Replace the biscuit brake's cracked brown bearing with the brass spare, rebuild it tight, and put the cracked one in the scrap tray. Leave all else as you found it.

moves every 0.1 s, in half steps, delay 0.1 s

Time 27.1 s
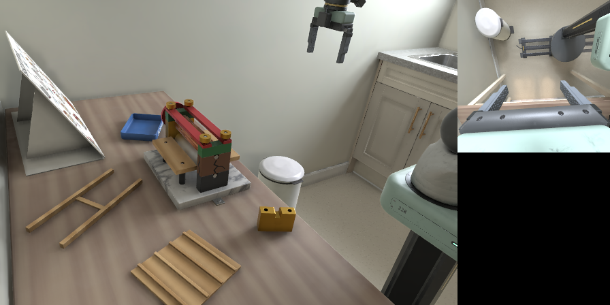C530 R575556498500600500553500415110e620475423

hold
B500497500
B500490500
B499479499
B499468499
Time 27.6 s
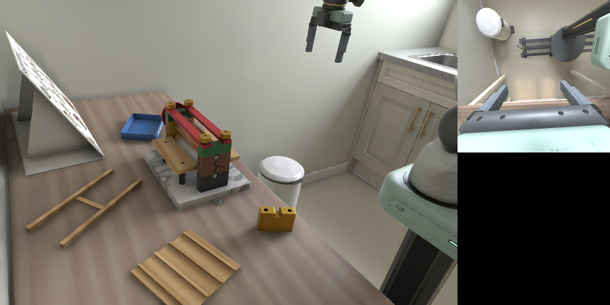C530 R573556500500600500553500415110e619475424

B500459499
B499451499
B498445499
B499440499
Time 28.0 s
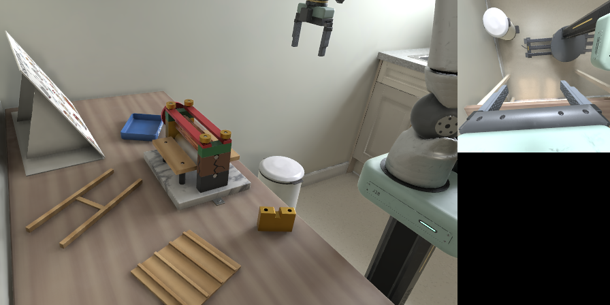C530 R564556517500600500553500415110e611475439

B500436498
B499434498
B498434498
B499435498
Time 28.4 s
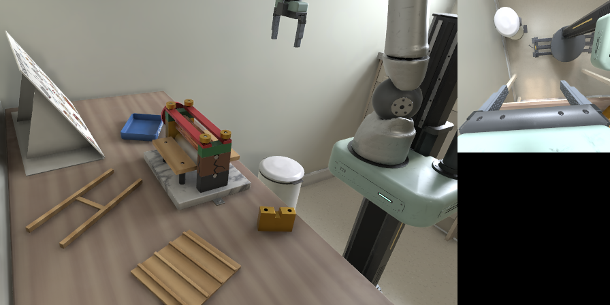C530 R549556542500600500552500415110e596475463

B500439499
B500444499
B499450499
B499457499
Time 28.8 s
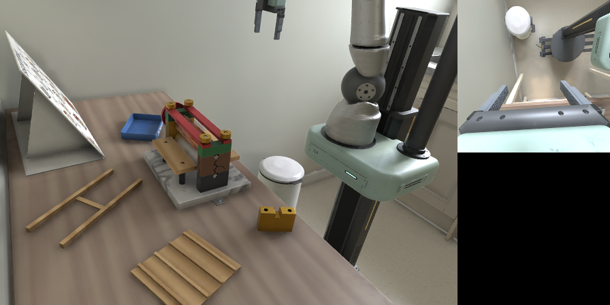C530 R536556565500600500552500415110e582475487

B500465499
B500475499
B500486499
hold
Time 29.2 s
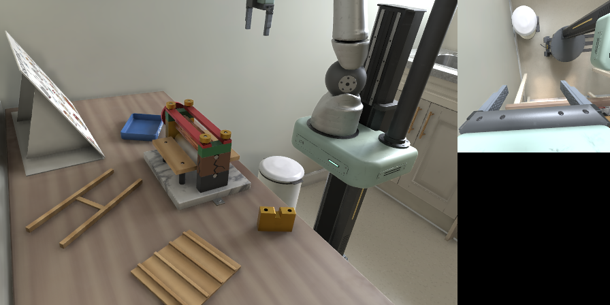C530 R529556577500600500552500415110e574475501

hold
hold
hold
hold
R496502488500506500460
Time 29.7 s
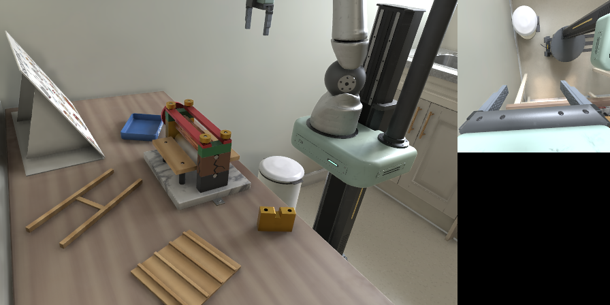C530 R529556577500600500552500414110e573475501

R491504475500516500460
R480506454500530500460
R472508435500544500464
R465512420500554500500
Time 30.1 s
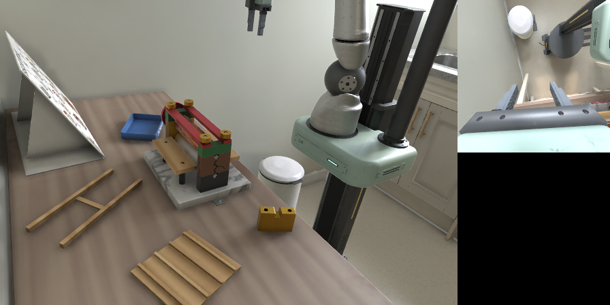C530 R527557571500600500541500409065e577474500

R462512410500560500500
R462512406500562500500
R462514406500564500500
R461514404498564500500
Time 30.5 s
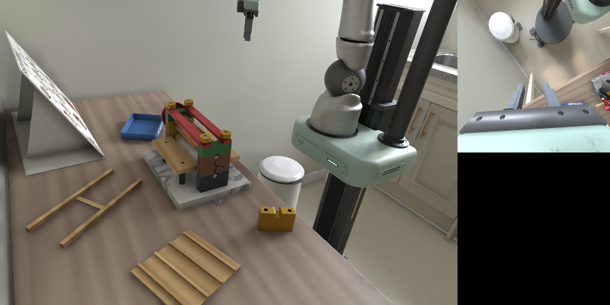C530 R519559552500600501498501400038e585473497

R459514404498562500500
R460512406498562502500
R460514406500564500500
R462514406500564500500
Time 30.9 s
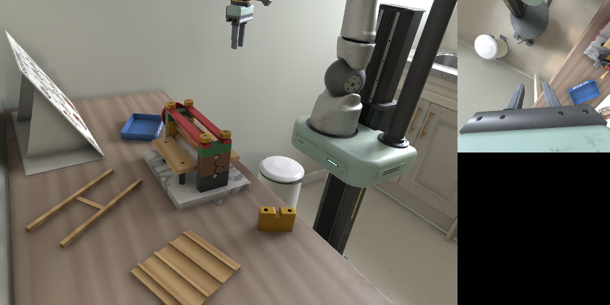C530 R510563531500600500452500412038e587473496

R460514406498564500500
R462512406498564502500
R460514406500562500500
R460514406500562500500
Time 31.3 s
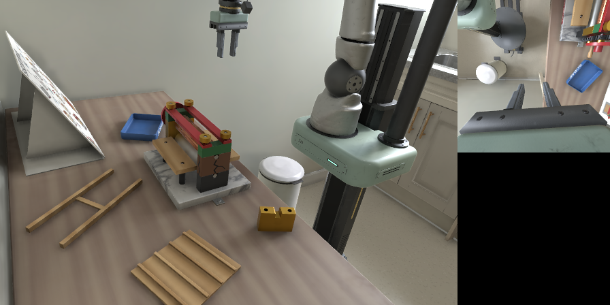C530 R501566510500600500417500445038e584473493

R460514406498564502500
R462514406498564502500
R462512406500562500500
R460514406500562500500
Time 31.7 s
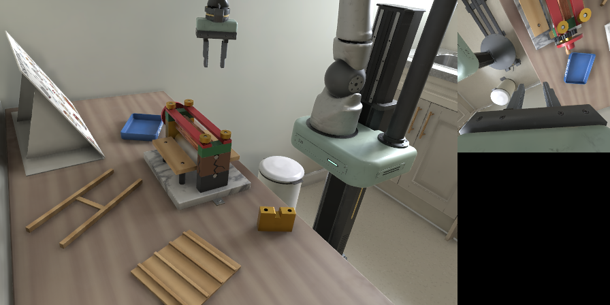C530 R492569490500600500401500489038e576474489

R462514406498562500500
R462512412498560500500
R465510420500554502500
R474508439500542502500
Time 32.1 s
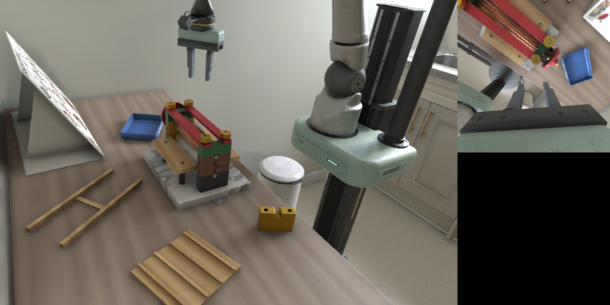C530 R484572469501600500406500535038e566477481

R482506458498530500500
R489504475498518500500
R494502485500510500500
hold
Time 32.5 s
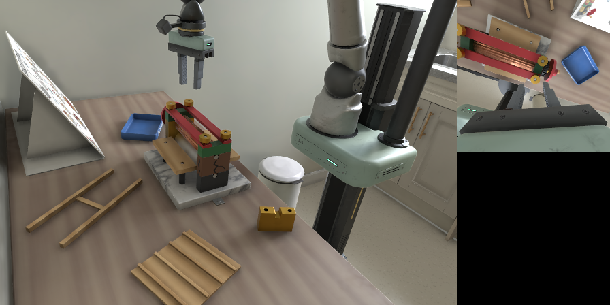C530 R479573459500600500418500557038e561479476

hold
R500500500
hold
hold
hold
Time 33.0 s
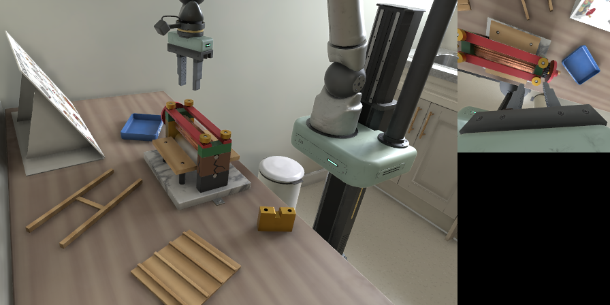C530 R479573458500600500419500558038e561479475

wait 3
R499510506
R499520510500502502500
R499538510
R499550510500502500500
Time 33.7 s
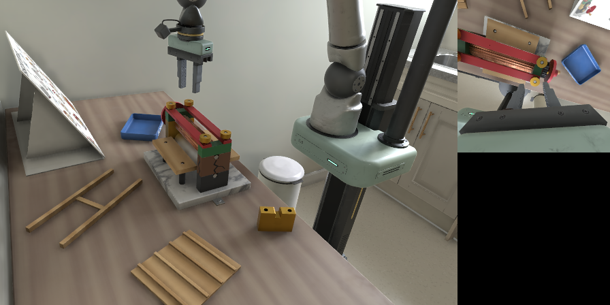C530 R479576459499600500419499559038e560480475

R499548506
R500536502
R500522500
R500514500
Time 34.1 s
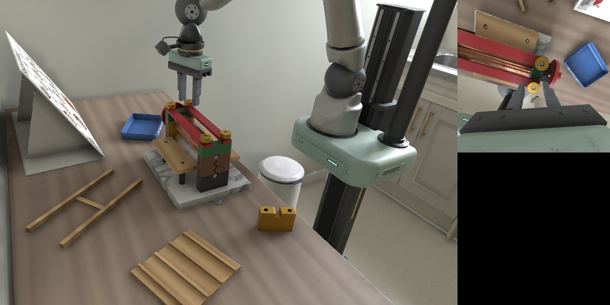C530 R479586460500600500420500560038e556481474

hold
hold
R500500500500500500462
hold
